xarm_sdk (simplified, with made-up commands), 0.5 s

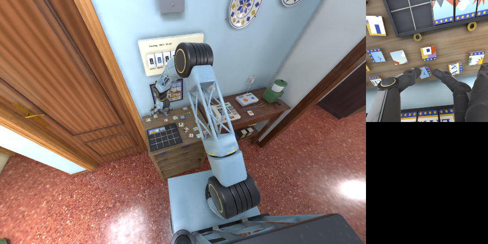R 788 210 77, 10 -1 -100, 10 99 0, 28, tips 0 -26 176, 30 124 158, 0 25 178, -30 124 158. Camera 14 189 893, 61 -12 -78, -19 -98 0
arm.set_servo_cartesian([788.0, 209.6, 77.5, -180.0, 5.7, 174.2])
arm.set_gripper_position(155)
arm.move_thumb(0.0, -26.5, 175.8)
arm.move_index(30.3, 124.0, 157.7)
arm.move_middle(0.0, 24.5, 177.8)
arm.move_ring(-30.3, 124.0, 157.7)

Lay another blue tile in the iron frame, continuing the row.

arm.set_servo_cartesian([827.7, 194.9, 55.9, -180.3, 7.9, 198.4])
arm.set_gripper_position(158)
arm.move_thumb(0.0, -26.3, 175.9)
arm.move_index(30.3, 125.2, 156.9)
arm.move_middle(0.0, 24.1, 177.7)
arm.move_ring(-30.3, 125.2, 156.9)
